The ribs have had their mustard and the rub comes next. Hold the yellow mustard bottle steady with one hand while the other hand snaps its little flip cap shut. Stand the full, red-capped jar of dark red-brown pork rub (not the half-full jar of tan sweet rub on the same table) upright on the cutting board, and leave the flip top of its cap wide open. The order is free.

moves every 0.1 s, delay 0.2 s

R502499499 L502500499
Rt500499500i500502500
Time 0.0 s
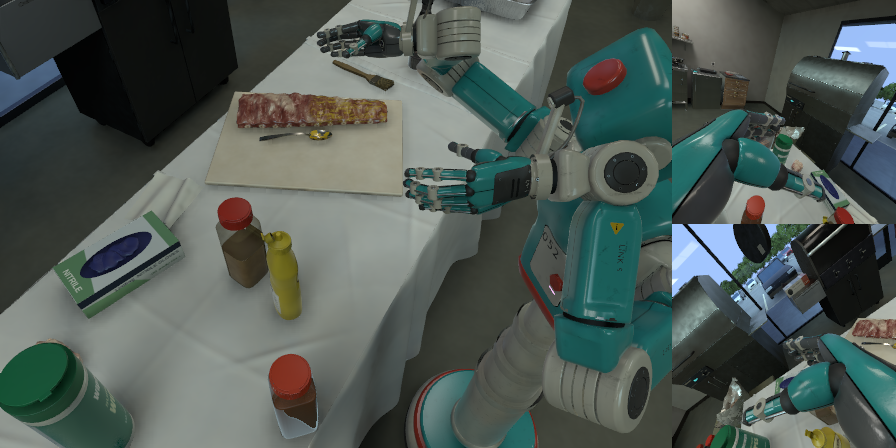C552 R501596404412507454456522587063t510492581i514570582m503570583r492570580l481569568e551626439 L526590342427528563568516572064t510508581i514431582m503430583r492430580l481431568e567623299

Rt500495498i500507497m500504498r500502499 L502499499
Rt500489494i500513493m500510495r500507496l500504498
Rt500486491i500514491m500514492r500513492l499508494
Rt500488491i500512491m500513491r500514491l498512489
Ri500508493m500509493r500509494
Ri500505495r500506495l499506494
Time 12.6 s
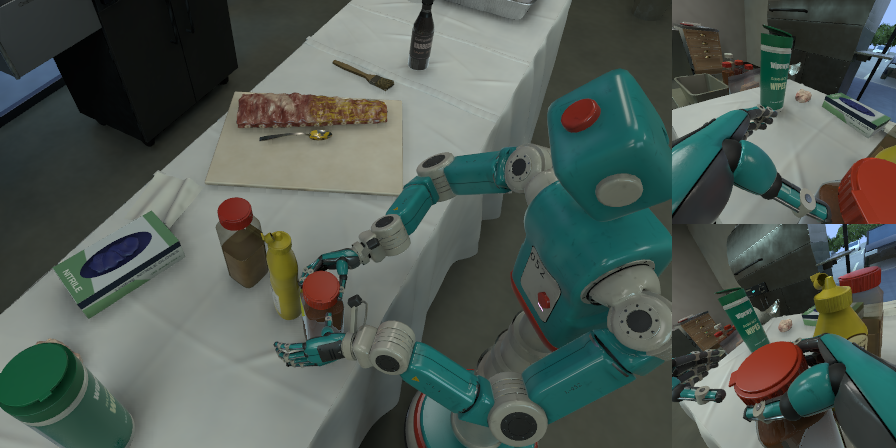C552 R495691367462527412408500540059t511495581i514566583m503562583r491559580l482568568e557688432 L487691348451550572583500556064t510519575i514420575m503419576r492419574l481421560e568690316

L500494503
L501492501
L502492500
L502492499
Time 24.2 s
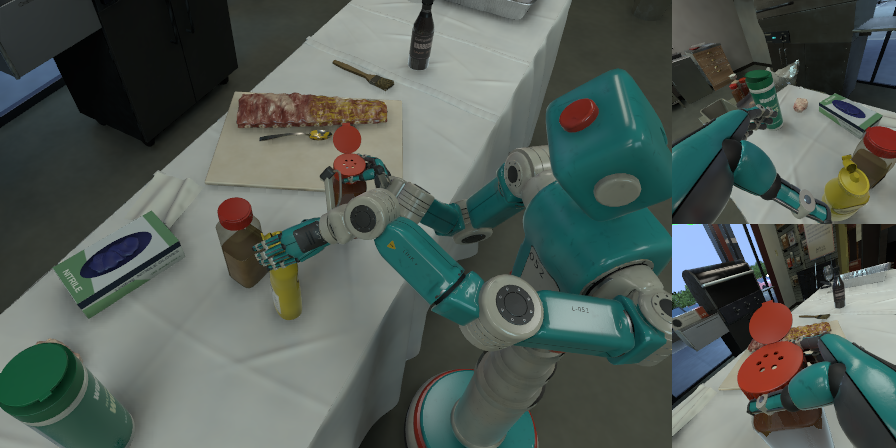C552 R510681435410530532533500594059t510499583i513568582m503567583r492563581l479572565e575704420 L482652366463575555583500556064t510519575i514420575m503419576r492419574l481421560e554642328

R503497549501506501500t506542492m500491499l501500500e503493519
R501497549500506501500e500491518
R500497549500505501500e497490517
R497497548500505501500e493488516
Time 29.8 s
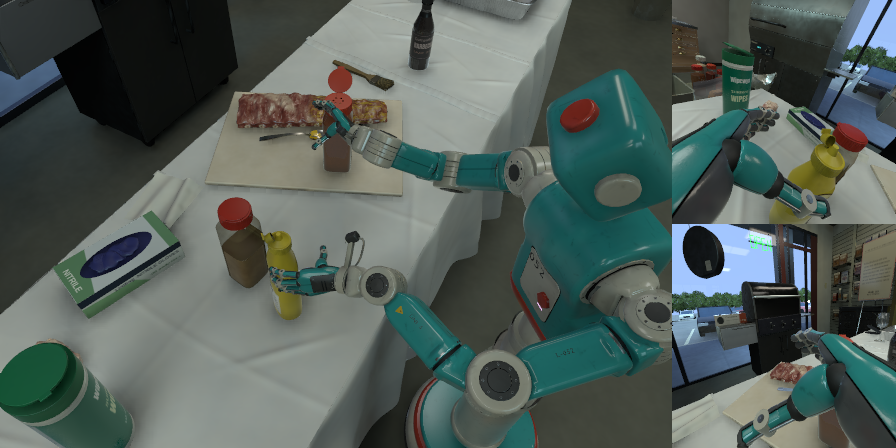C552 R488667446410542511495465593063t510483576i514580576m503581576r492582573l481578560e562687437 L486674371455537581587500549064t510516577i514423577m503422578r492422576l481424562e556666314

R475477463509484493500i500501499
R476477461509484493500
R478477460509484493500
R479477459509485493500
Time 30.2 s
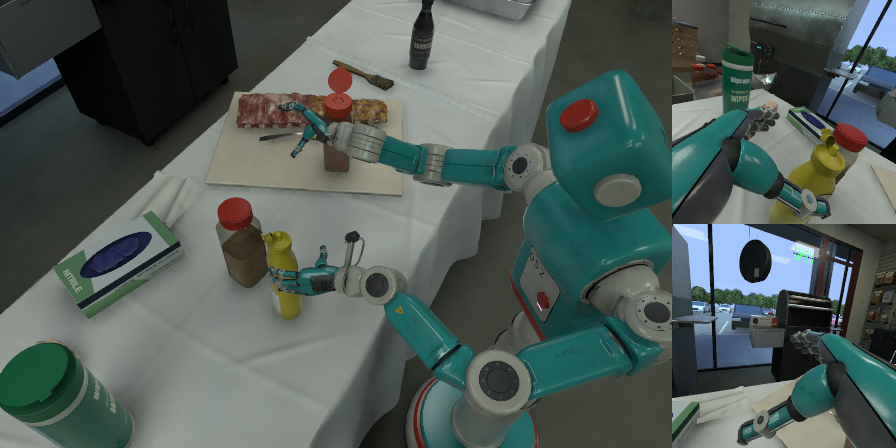C552 R476658430414551497470455584063t510482576i514580576m503581576r492582573l481578560e550679432 L486674371455537581587500549064t510516577i514423577m503422578r492422576l481424562e556666314

R480477459508485493500
R481476458508484493500
R481477458509484493500
R481477458509484493500
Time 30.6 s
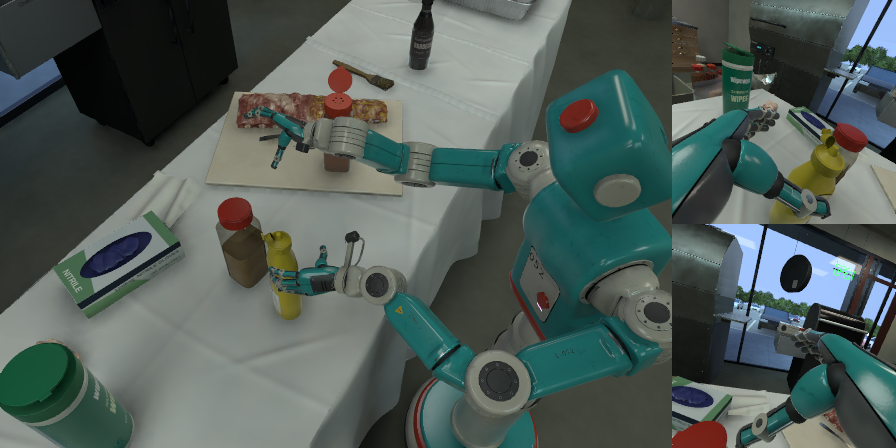C552 R466649413423562486447450569063t510481575i514580575m503581576r492582573l481578560e539669422 L486674371455537581587500549064t510516577i514423577m503422578r492422576l481424562e556666314

R482478459508485493500
R483479461507486493500
R487483469506489495500
R492488478504492497500
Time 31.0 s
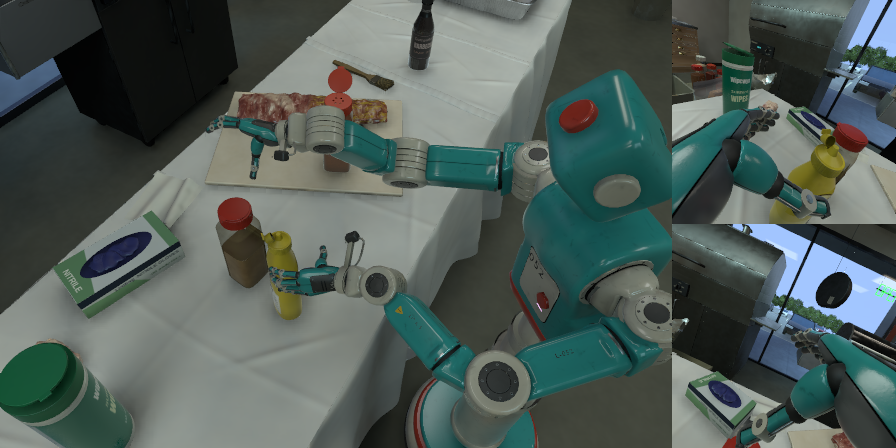C552 R457640395435572478428450548063t510481575i514580575m503581576r492582573l481578560e534653408 L486674371455537581587500549064t510516577i514423577m503422578r492422576l481424562e556666314

R498494488502495498500
hold
hold
hold
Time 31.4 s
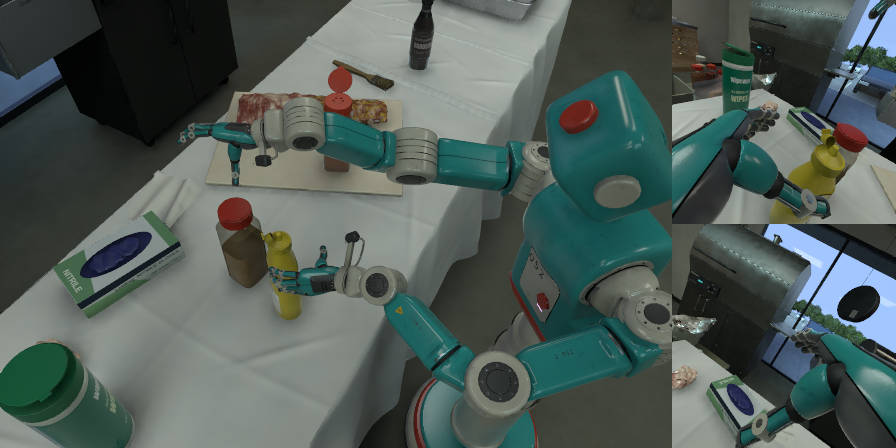C552 R453635387441577475421451537063t510481575i514580575m503581576r492582573l481578560e535643401 L486674371455537581587500549064t510516577i514423577m503422578r492422576l481424562e556666314

hold
hold
R504503499 L502503500e500508504
R504510499e499509497 L502509500e501524507
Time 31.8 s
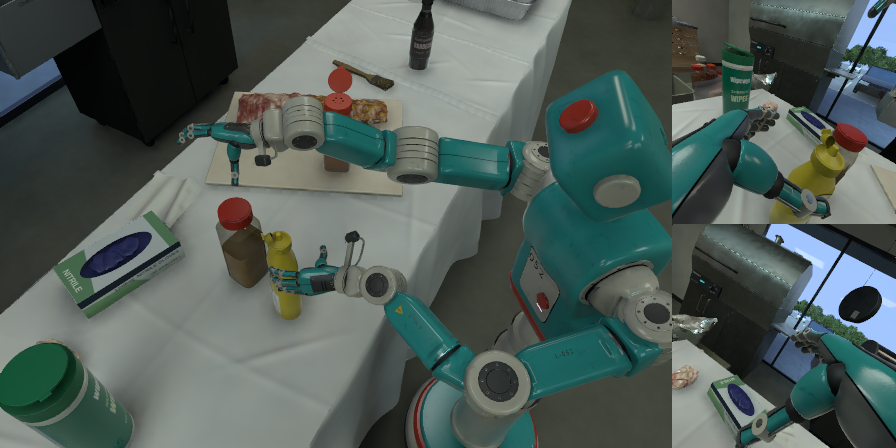C552 R453635387441577475421451538063t510481575i514580575m503581576r492582573l481578560e535643401 L486674371455537581587500549064t510516577i514423577m503422578r492422576l481424562e556666314

R504518500e498519497 L502516499e502537509
R504523500e497527497 L501522499e503543511
R504527499e496532498 L501527499e504544513
R504525499e497529498 L502525499e503538511
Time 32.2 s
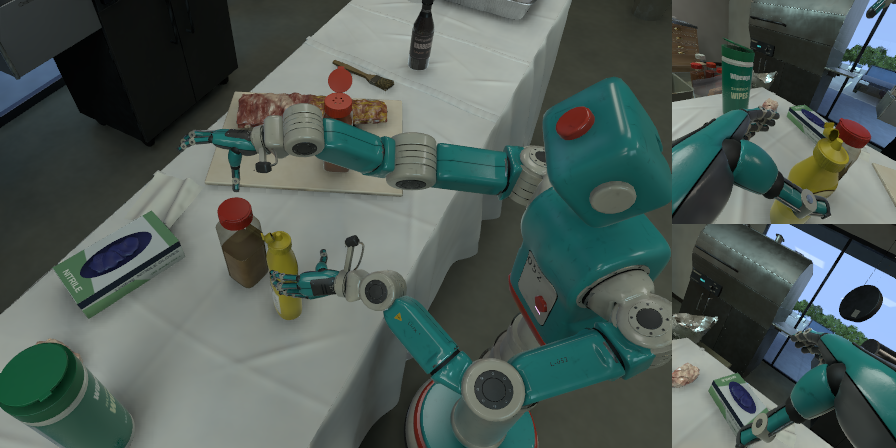C552 R453641387441577475421452538063t510481575i514580575m503581576r492582573l481578560e534652401 L485679371455537581587500549064t510516577i514423577m503422578r492422576l481424562e557680317

R504521500e497524498 L503520500e501531509
R504519500e498521497 L502519500e500528508
R503520500e498521497 L502519499e500528508
R503521499501500500500e497522497 L502520499e500528508
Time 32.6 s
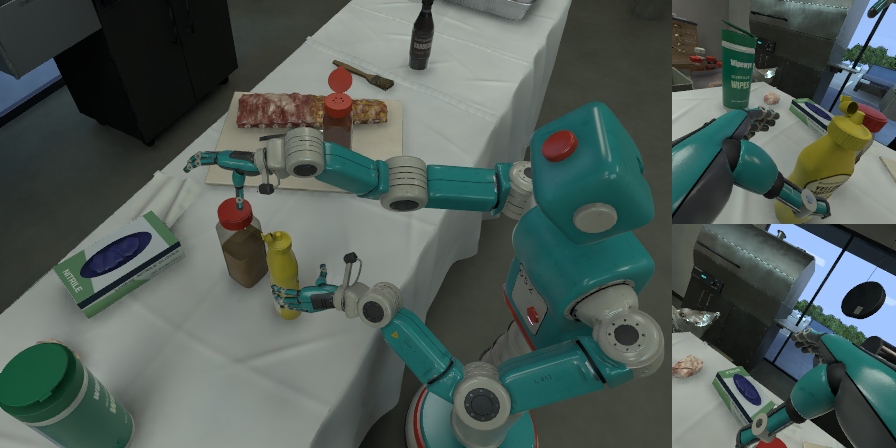C552 R453651387441577475421451538063t510481575i514580575m503581576r492582573l481578560e532664401 L485690371455537581587500549064t510516577i514423577m503422578r492422576l481424562e558696321

R504520499e497523497 L502520500e500528509
R504520500e497523497 L502519500e500528510
R504520500e497523497 L502519499e501529512
R504516500e497520496 L502516499e501527513
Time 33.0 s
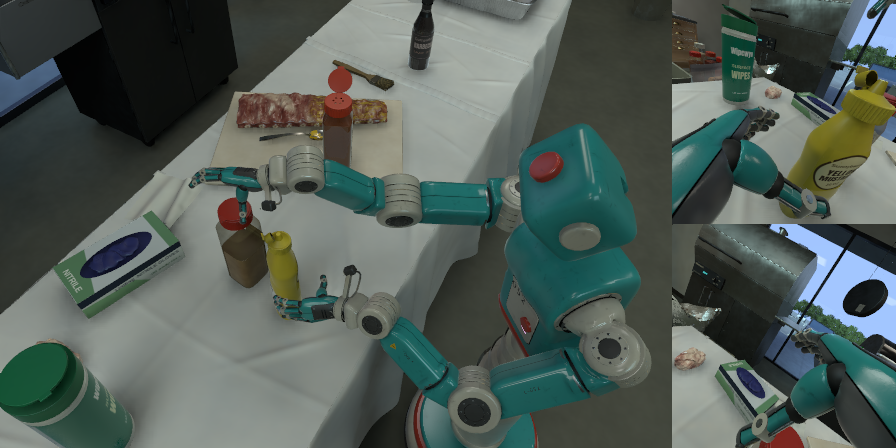C552 R453660387441577476421451537063t510481575i514580575m503581576r492582573l481578560e531675400 L485699371455537581587500549064t510516577i514423577m503422578r492422576l481424562e559708325

R504509499e498513495 L502509500e499522513
R504502499e499505495 L503502500e500511511
Le500502506
hold
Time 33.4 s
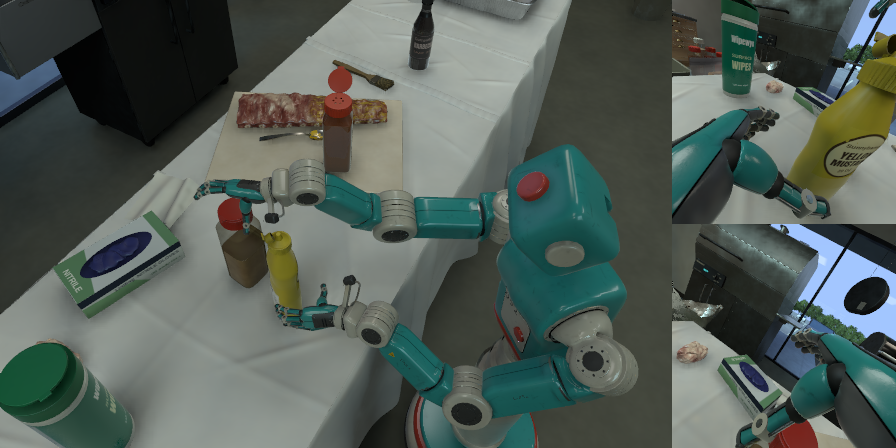C552 R453666387441577476421451537063t510481575i514580575m503581576r492582573l481578560e530681399 L485705371455537581587500549064t510516577i514423577m503422578r492422576l481424562e559718330

hold
R500505499499500501500 L498503504
R499508499 L494505510500501500500t500499501m500501500l500501501e493491501
R500506499 L491506516500502500500m500501500e490486502
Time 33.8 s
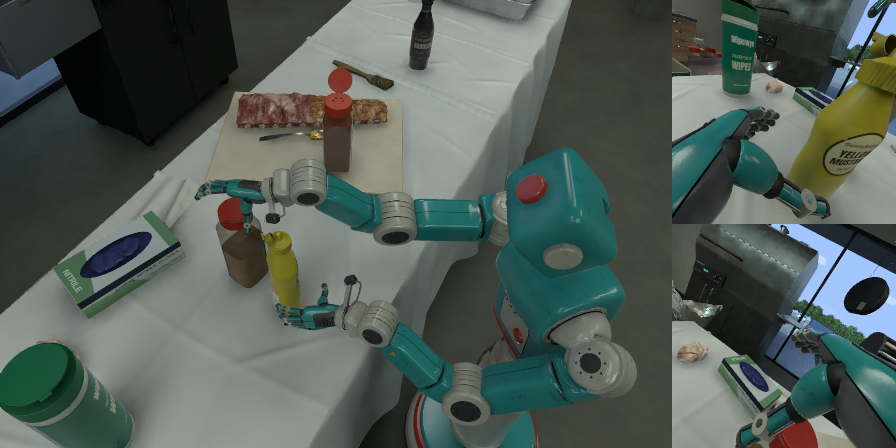C552 R453666387441577476421451537063t510481575i514580575m503581576r492582573l481578560e530682399 L486705371455537581587500549064t510516577i514423577m503422578r492422576l481424562e560718331

L489507518t500497501i500502501m500502501r500503501l500502502e489483506
R503500499 L490506518500501500500t500494502e490482509
L492505515t500499501i500503503m500504503r500504503l500504503e491482510
L494503513t500498501i500503502m500503502l500503502e493484511
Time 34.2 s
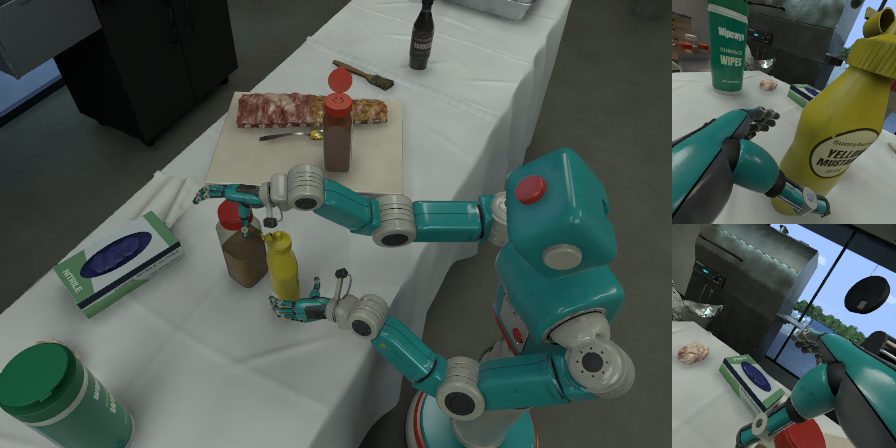C552 R452668387440576475421451538063t510481575i514580575m503581576r492582573l481578560e530683399 L481708378456537582588500547064t510514578i514424578m503424579r492423576l481425563e556712333

L495501512t500496501m500502500r500504503l500504503e494485511
L496500510t500499500i500503501m500503501e495486511
L498500508t500498501i500502501m500501500e496487510
Lt500492502i500506502m500502501r500501500
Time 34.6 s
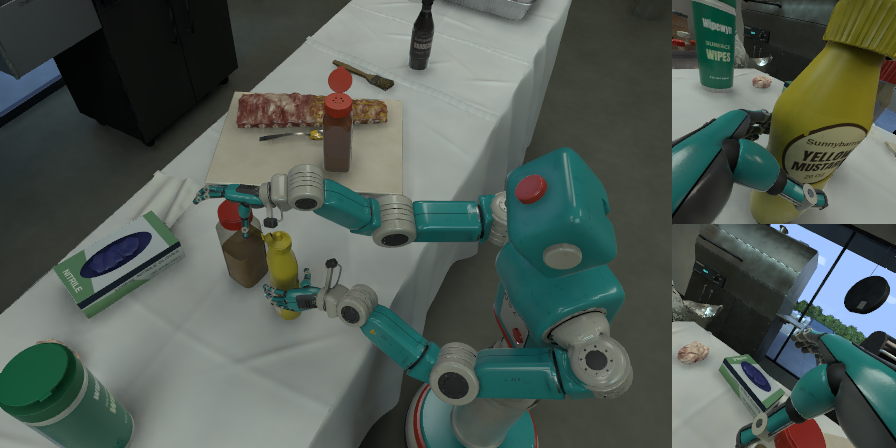C552 R452668387440576475422451538063t510481575i514580575m503581576r492582573l481578560e530683399 L477709385457537582588500547064t510510580i514427580m503427581r492427580l481429566e554706337

L502499500t500500501i500501501m500501501
Lt500496501i500502501
Lt500487502i500508502m500505501r500506500l500504502
Lt500494501i500504501r500505500
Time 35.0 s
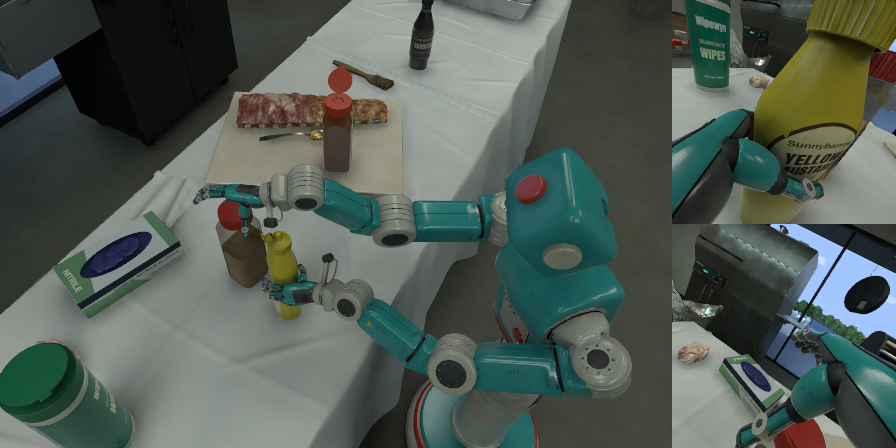C552 R452668387440576475421451538063t510481575i514580575m503581576r492582573l481578560e530683399 L476709386457537582588500547064t510507581i514430582m503429582r492429580l481431567e553704338

Lt500495500i500506500m500505500r500506500
Lt500502499i500498499m500505500r500506500l500499500
Li500498500m500505500r500506500
Lt500501500m500506500r500506500l501500500
